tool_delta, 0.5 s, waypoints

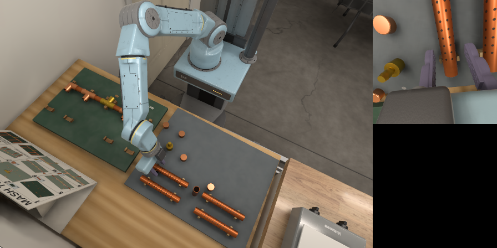R -35 837 288, 36 91 -21, -49 0 -87, 40. Base. Camera 883, 6 88 47, 100 -7 0

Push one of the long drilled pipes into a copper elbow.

R501506516500500500500
